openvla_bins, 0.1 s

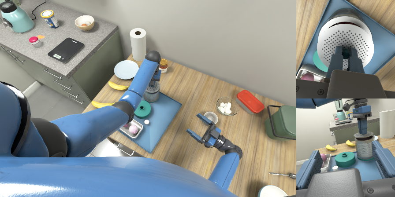R 236 126 738, -78 -60 19, 62 -69 38, 94. L 24 -90 911, -1 50 87, 97 20 -11, 14. Base. Camera 917, 0 -49 -87

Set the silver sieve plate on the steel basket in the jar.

128 128 128 128 128 128 255 128 128 129 128 127 127 0 128 128 128
